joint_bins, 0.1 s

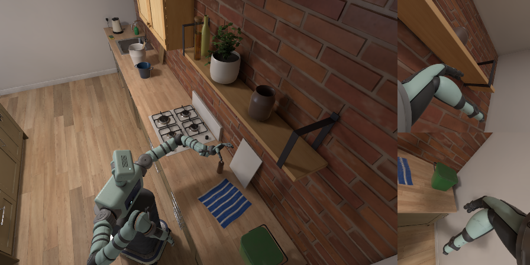R joints 123 75 -62 91 141 -127 91, 457 -239 464, 0 0 -100, 100 0 0, 81, tips 13 -10 103, 18 89 104, 3 90 105. L joints 79 79 -45 90 134 28 1, 619 306 564, 69 -68 26, -37 -64 -67, 81, tips 13 10 103, 18 -89 104, 3 -90 105. Torso joints 268. Camera 697 -514 1590, -21 65 -73, 94 34 3

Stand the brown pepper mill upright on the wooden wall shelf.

130 128 128 126 129 126 128 255 128 128 128 128 128 128 128 128 128 119 133 130 138 133 161 113 255 128 128 128 128 128 128 128 128 128 126
